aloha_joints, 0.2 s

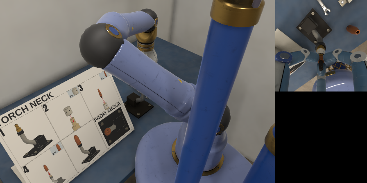R joints -69 54 -95 125 56 73 92, 405 3 1018, 0 -1 -100, -81 -59 1, 10, tips 0 -13 133, 11 7 133, -11 7 133. Torso joints 581. Base. Camera -265 391 1619, 67 -36 -65, -46 -89 2
[-1.207, 0.934, -1.652, 2.184, 0.979, 1.269, 1.603, 0.07, 0.000, -0.013, 0.133, 0.011, 0.007, 0.133, -0.011, 0.007, 0.133, 0.581, 0.000, 0.000, 0.000]

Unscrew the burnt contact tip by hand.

[-1.207, 0.934, -1.652, 2.184, 0.979, 1.269, 1.603, 0.00, 0.000, -0.011, 0.132, 0.007, 0.004, 0.132, -0.008, 0.005, 0.133, 0.581, 0.000, 0.000, 0.000]
